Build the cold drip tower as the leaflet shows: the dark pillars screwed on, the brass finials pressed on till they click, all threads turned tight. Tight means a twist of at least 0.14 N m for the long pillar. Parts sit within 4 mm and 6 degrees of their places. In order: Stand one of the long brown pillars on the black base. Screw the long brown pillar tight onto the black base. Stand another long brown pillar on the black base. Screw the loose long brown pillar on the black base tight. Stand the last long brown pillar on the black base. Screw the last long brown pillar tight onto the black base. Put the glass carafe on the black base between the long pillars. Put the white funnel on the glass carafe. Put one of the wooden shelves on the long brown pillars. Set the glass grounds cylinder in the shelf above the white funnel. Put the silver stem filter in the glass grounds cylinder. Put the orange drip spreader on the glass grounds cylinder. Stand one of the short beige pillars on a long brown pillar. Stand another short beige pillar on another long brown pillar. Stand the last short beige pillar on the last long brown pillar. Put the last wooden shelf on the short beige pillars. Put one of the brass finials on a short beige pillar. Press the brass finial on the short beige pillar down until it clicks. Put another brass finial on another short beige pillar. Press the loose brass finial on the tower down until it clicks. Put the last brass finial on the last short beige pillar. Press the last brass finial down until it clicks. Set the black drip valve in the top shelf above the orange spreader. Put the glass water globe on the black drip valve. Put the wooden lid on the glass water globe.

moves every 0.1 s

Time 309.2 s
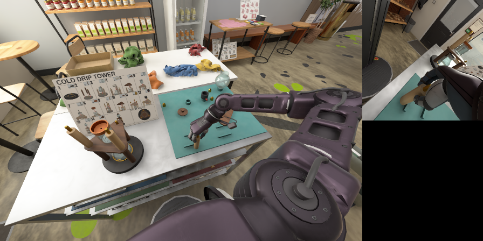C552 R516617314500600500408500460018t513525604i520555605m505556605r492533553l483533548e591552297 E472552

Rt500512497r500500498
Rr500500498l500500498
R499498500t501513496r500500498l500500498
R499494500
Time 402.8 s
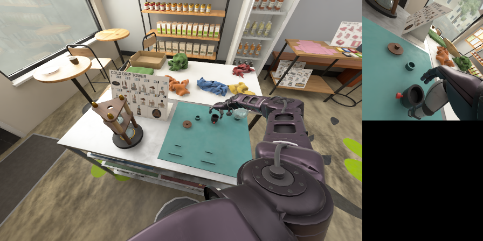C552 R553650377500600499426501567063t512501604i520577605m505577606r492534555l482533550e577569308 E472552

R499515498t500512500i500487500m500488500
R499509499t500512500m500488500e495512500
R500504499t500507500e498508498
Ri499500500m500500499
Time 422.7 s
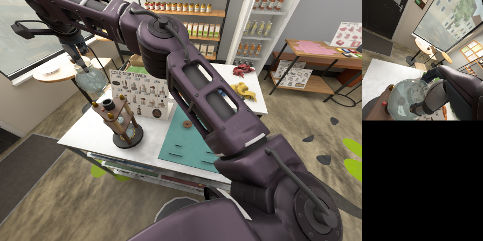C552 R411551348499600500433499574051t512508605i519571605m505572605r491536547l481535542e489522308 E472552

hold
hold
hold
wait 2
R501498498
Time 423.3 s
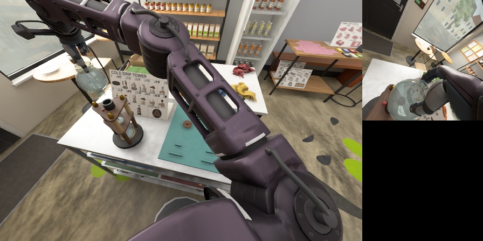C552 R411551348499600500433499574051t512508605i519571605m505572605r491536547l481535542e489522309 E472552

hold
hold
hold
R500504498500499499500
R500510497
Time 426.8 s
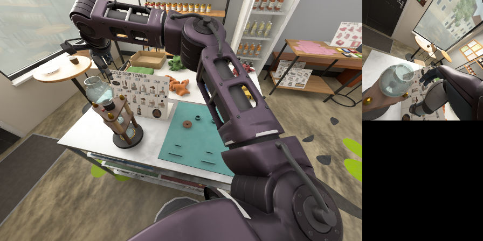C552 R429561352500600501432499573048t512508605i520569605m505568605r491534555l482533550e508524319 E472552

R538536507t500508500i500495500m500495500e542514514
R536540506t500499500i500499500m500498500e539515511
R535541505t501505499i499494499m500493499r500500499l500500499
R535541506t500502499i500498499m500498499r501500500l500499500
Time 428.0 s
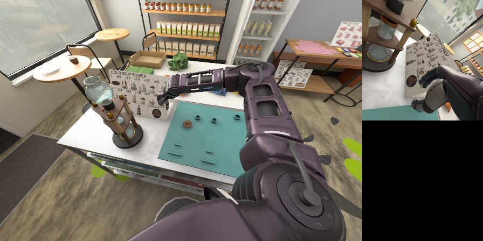C552 R476615362500600500432500573036t513515604i520564605m505563605r491534556l482533550e551549324 E472552

R535541506
R536541506
R536541506
R535541507e512514493
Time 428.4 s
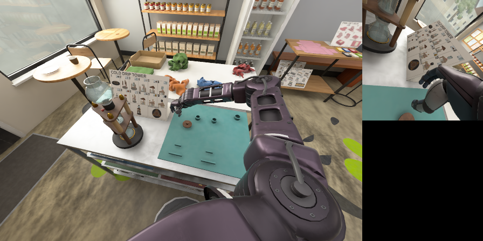C552 R491633365500600500432500573036t513515604i520564605m505563605r491534556l482533550e560558321 E472552

R533539506
R531536506
R526529504
R519521503500500501500
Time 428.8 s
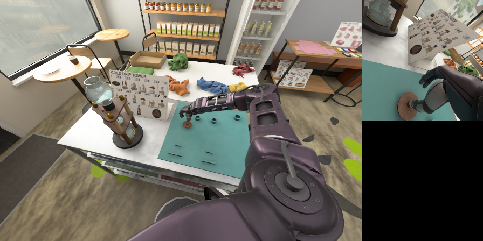C552 R504648368500600500432500573036t513515604i520564605m505563605r491534556l482533550e562564318 E472552

R512514502
R506507501
hold
hold
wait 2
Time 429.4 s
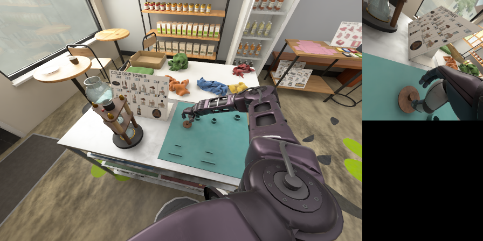C552 R506651369499600500432500573036t513515604i520564605m505563605r491534556l482533550e562565318 E472552

hold
R499500499
hold
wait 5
R499504499
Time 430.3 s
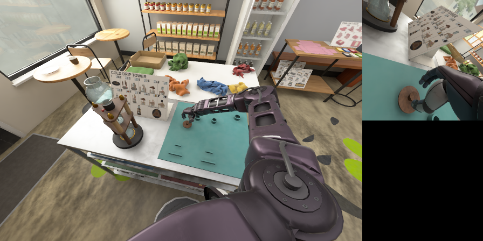C552 R506651369499600500432500573036t513515604i520564605m505563605r491534556l482533550e562565318 E472552

R499509499500500499500
R500514499
R500517499t500506500i500494500m500494500
R499516499t500512500i500488500m500488500
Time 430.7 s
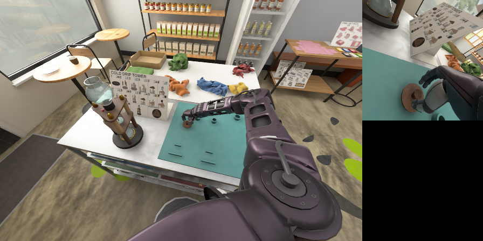C552 R506657369500600500432500573034t513516604i520563606m505563605r491534556l482533550e559569318 E472552

R500510499t500512500i500487500m500488500
R500504499t500511500
Rt500503500i500494500
Rt500501499i500499499m500498499l501500499
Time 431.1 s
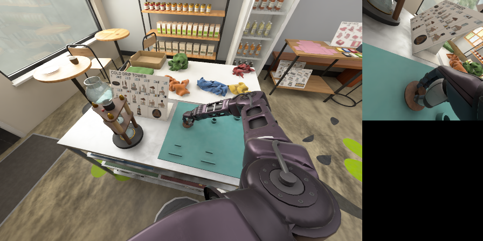C552 R507660369500600500432500573014t513525605i520551606m505553606r491534556l482533550e558571318 E472552

Rt500506497i499497498m500495497r500500498l501500498
Rt501509497i499497498
Rt501507498i499498499m500497498r500500497l501500498
Rt500507498i500497500m500496499l500500498
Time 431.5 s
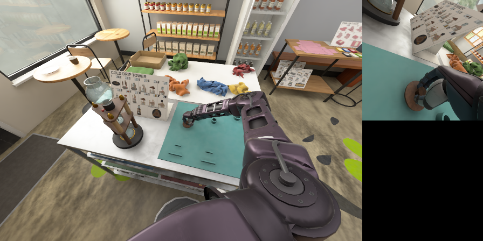C552 R507660369500600500432500573013t513526604i520550605m505552605r492534554l482533548e558571318 E472552

Rr500500498
R499498499r500500498l500500498
R499493499
R497485498m499495498r500500498l501501498
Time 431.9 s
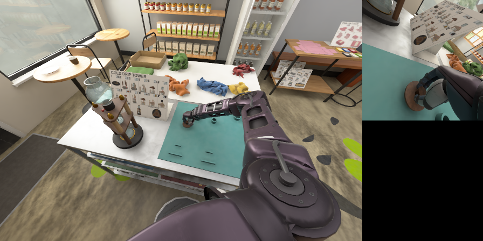C552 R506659369500600500432500573013t513526604i520550606m506552605r492534551l482533546e558570318 E472552

R491472497
R484462495r500500498l500500498e508480502
R475458493e504479503
R468457492t500509498i499496499m500494498r500501498l500500498e499482504
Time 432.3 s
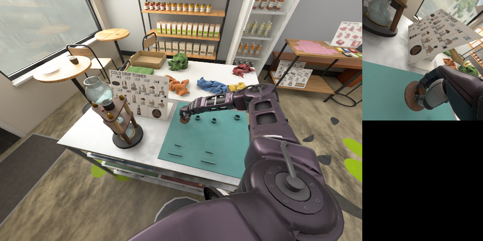C552 R500645368500600500432500574012t513526604i520550605m505552605r492534549l482533544e561563319 E472552

R465457491t500510497i499496498l500501499e493482506
R464456491
R465457491i499496498r500501499
R464457491m500494497l500501499
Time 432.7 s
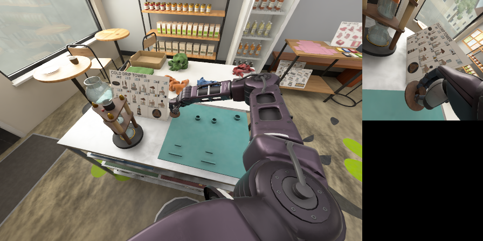C552 R485626364500600500432500573012t513526604i520550605m505552605r492535548l482534543e557556322 E472552

R465457492
R465457492t500508498i499497499m500494498r500501499
R465457491t500506498m500495498e477479506
R465457491e476476505
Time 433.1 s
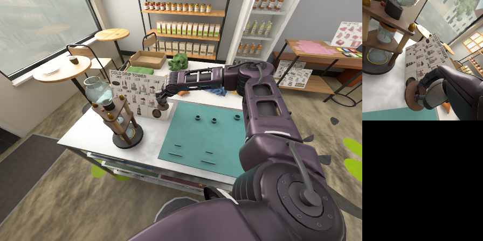C552 R470607361500600500432500573012t513526604i519550605m505552605r492536547l482535542e549547324 E472552

R465456491l500500501
R465457491i500498499
R465456491
R465457492
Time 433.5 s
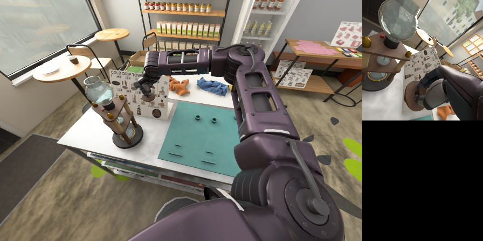C552 R455588358500600500432500573012t513526604i520550605m505551605r492536547l481535543e537538326 E472552

R465457492
R465456491e467477495
R465456491e466476492
R465457491e465479490
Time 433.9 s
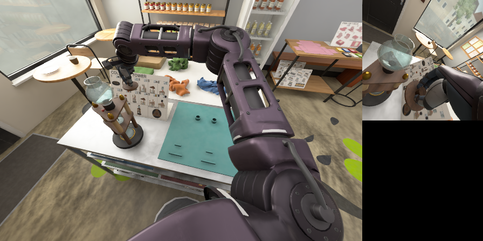C552 R440570354501600500432501573012t513526604i520550605m505551605r492536547l481535543e523529323 E472552

R464457490e463481487
R463460490e460483484
R460468490
R459478490t499508498
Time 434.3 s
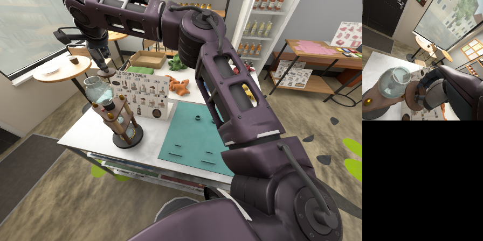C552 R424553351501600499432501573012t513526604i520550605m505551605r492536547l481535543e504521316 E472552

R465488491501501501500t499509498i500497500
R472493493t499510498m500494498
R482495495i499496499
R491497497t500510497m500493497
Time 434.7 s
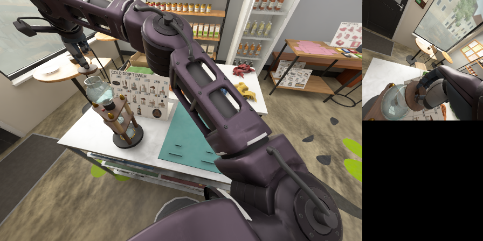C552 R412549348500600500432500574012t512526604i520550605m505552605r492536547l481535543e490522309 E472552

R497499498
R499499498
Rt500506498i500498499m500495498
hold
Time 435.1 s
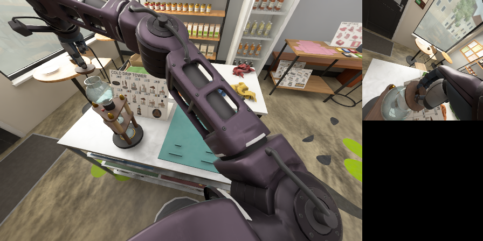C552 R411549348500600500433500574012t512526604i520550605m505552605r492536547l481535543e489522308 E472552

hold
hold
hold
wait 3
R499505498502499498500
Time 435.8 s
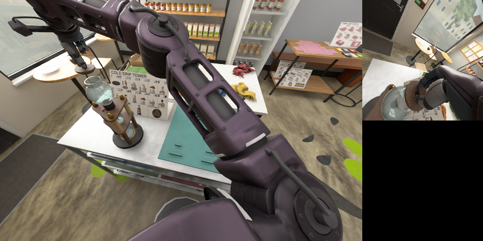C552 R411549348500600500433500574012t512526604i520550605m505552605r492536547l481535543e489522308 E472552

R499510497503499497500
R499516497503500497500
R499519498502500498500
R499516498
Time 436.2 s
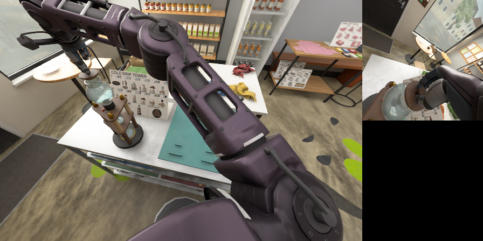C552 R411556348504600504432499573012t512526604i520550605m505552605r492536547l481535543e489524309 E472552

R500511498
R501509499
R500507498
R500504498
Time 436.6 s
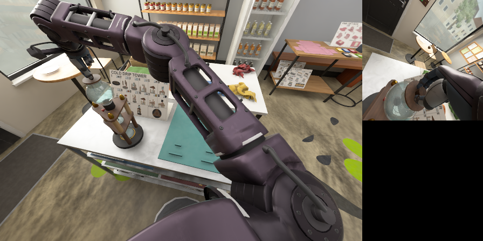C552 R411560347504600504432500573012t512526604i520550605m505552605r492536547l481535543e490526311 E472552

hold
hold
hold
R499499499t500504499i500499500m500497499
R500497499t500499500i500500501m500499500e499495498
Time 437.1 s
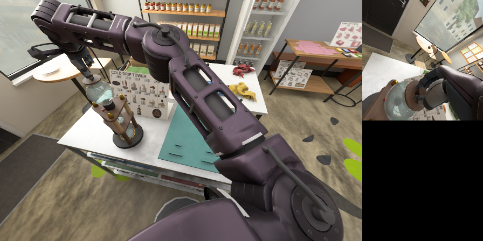C552 R411560348504600504432500573012t512525604i520550605m505552605r492536547l481535543e490526311 E472552

Rt500498500i500502500m500502500
R500498498501500500500t500496500i500504500m500504500
Rt500490500i501513499m500512499r500500501l500500501
Rt500498500i500504500m500504500
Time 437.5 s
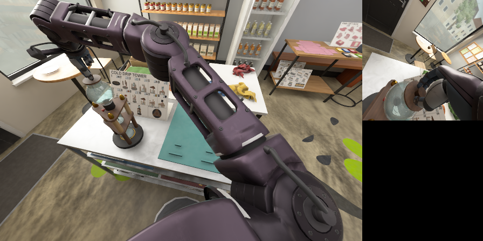C552 R411560347504600505432499573021t512521604i520554605m505556605r492536547l481535543e490525310 E472552

R500495498t500489500i500513500m500512500r500498505l501498503
R501490498t500480500i499521500m500520500r500499503l500499503
R503482498t500478501i499522501m500523500r500497504l501498505
R507476497t500484500i499516500r500498503
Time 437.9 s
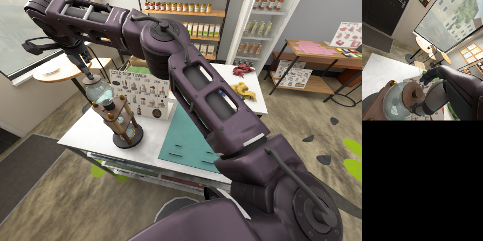C552 R411556347504600505432499573061t512503605i520576606m505576606r492534551l482534547e490523309 E472552

R517480494502500502500i500507500
R528488492504500503500r500500502
R540495490504500504500l500500501
R547498487504499504500
